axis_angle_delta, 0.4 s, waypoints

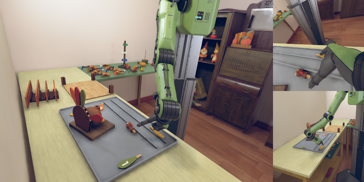R 368 -269 65, -39 -62 -69, -53 76 -38, 72, tips 15 -12 123, 15 105 124, 7 43 74, -10 40 66. Base. Camera 998 -384 495, -92 7 -37, 5 100 6

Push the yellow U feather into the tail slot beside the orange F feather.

position: 0.5 2.0 -0.3; rotation: 0.40 -0.08 -0.91 0.2; gripper: 5.4; thumb: 0.0 1.2 0.2; index: 0.0 -0.9 0.2; middle: 0.0 0.0 -0.1; ring: 0.0 0.0 -0.1
base: 0.0 0.0 0.1
